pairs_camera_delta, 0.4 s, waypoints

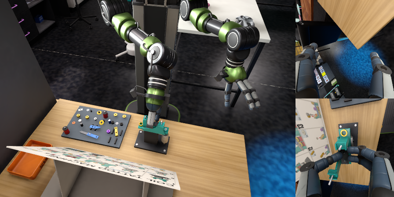R 18 88 687, -5 79 61, 23 -58 78, 10, tips 0 -14 129, 12 14 131, -12 14 131. L 338 21 713, 20 98 6, -21 -1 98, 126, tips 0 75 145, 12 -74 147, -12 -74 147. Base. Camera 1533, 1 -69 -72

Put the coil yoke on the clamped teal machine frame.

R: position x=+0 y=+3 z=+3 rotation rx=+0.0 ry=+0.0 rz=-0.1 grip=-10 thumb thumb_x=+0 thumb_y=+6 thumb_z=-4 index index_x=+0 index_y=-5 index_z=-2 middle middle_x=+0 middle_y=-5 middle_z=-2 | L: position x=+0 y=+0 z=+0 index index_x=+0 index_y=+0 index_z=+0 middle middle_x=+0 middle_y=+0 middle_z=+0 | base forward=+0 left=+0 turn_left=+0.0
